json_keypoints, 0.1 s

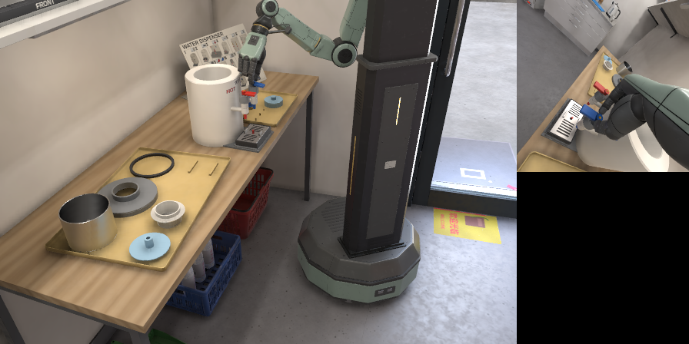R 75 476 1041, 6 10 -99, -78 63 2, 6, tips 19 38 148, 21 74 150, 8 52 90, -13 48 79. Base. Camera -1500 841 1683, 81 -19 -55, -25 -97 -4
{"arm": {"points": [67.0, 463.6, 1160.2, 84.6, 467.7, 1040.9, 64.6, 484.0, 1041.3], "thumb": [19.5, 38.0, 148.2], "index": [20.9, 73.7, 150.3], "middle": [8.2, 52.3, 89.7], "ring": [-13.4, 48.2, 79.4]}, "base": [0.0, 0.0, 0.000]}

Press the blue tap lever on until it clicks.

{"arm": {"points": [67.0, 463.6, 1160.1, 83.4, 468.7, 1040.8, 65.8, 483.1, 1041.2], "thumb": [19.4, 38.4, 148.8], "index": [21.3, 69.9, 150.2], "middle": [8.2, 52.3, 89.8], "ring": [-13.6, 48.4, 79.4]}}
